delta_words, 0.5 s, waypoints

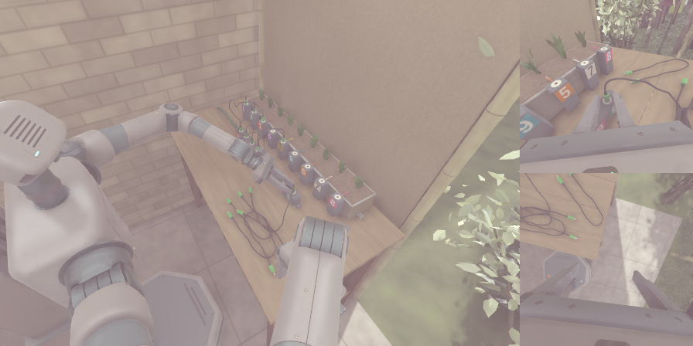R 87 624 197, 0 100 0, 59 0 -81, 128. L 115 818 688, 79 54 -29, -35 0 -94, 31. Base. Camera 885, -1 73 69, 100 1 0

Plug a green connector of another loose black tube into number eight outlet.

R away 1 tipaway 0 L left 139 up 48 near 33 tipaway 14 cw 2 tipleft 27 B500500500
